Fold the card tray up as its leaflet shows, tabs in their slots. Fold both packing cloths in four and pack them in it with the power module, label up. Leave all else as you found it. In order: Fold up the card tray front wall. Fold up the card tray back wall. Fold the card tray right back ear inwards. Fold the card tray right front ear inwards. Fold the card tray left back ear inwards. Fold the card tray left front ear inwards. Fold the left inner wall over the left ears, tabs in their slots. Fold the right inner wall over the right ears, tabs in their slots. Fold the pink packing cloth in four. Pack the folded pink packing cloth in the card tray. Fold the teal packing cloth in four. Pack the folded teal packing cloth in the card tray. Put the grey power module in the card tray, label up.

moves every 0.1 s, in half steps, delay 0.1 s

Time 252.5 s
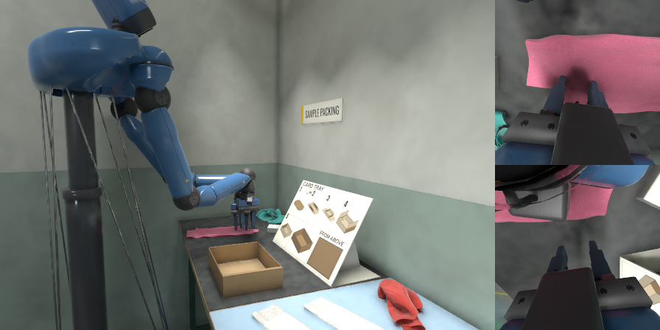C505 R500602569500600501595500530040e445555512 L492614598500600500400500501040e414544587

L494504503500498500500
L489502508500494500500
L486502511500494500500
L484502513500494500500
L484502513500494500500
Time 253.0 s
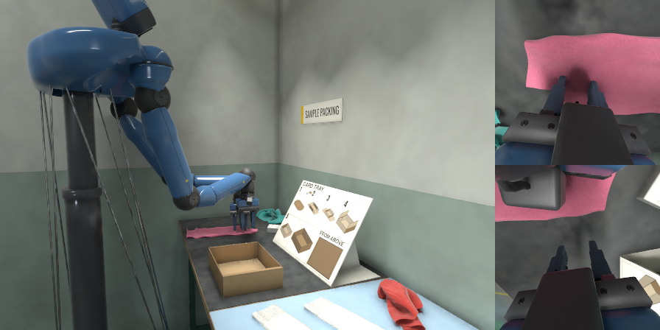C505 R500602569500600501595500530040e445555512 L490614599500600500400500498040e411546588

L487502513500494500500
L489502511500494500500
L487502510500494500500
L486502511500494500500
L486502511500494500500
